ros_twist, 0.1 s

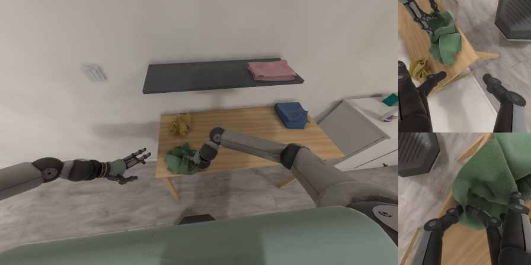R 450 -40 39, 18 17 -97, 74 62 24, 1, tips 0 -10 146, 23 88 141, 0 9 148, -23 78 145. L 413 263 133, 26 -54 -80, -61 55 -57, 69, tips 0 44 145, 23 -103 129, 0 -42 146, -23 -103 129. Base. Head -6 52. Camera 129 -6 764, 61 -7 -79, -10 -99 0

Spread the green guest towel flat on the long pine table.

right_twist: {linear: {x: 0.010, y: 0.010, z: 0.141}, angular: {x: 0.13, y: 0.14, z: -0.07}}
right_gripper: {position: 0.000}
right_thumb: {thumb_x: 0.000, thumb_y: 0.000, thumb_z: 0.000}
right_index: {index_x: 0.000, index_y: 0.000, index_z: 0.000}
right_middle: {middle_x: 0.000, middle_y: 0.000, middle_z: 0.000}
right_ring: {ring_x: 0.000, ring_y: 0.000, ring_z: 0.000}
left_twist: {linear: {x: 0.000, y: 0.000, z: 0.000}, angular: {x: 0.00, y: 0.00, z: 0.00}}
left_gripper: {position: 0.070}
left_thumb: {thumb_x: 0.000, thumb_y: 0.000, thumb_z: 0.000}
left_index: {index_x: 0.000, index_y: 0.000, index_z: 0.000}
left_middle: {middle_x: 0.000, middle_y: 0.000, middle_z: 0.000}
left_ring: {ring_x: 0.000, ring_y: 0.000, ring_z: 0.000}
cmd_vel: {linear: {x: 0.000, y: 0.000}, angular: {z: 0.00}}
head: {pan: 0.00, tilt: 0.00}
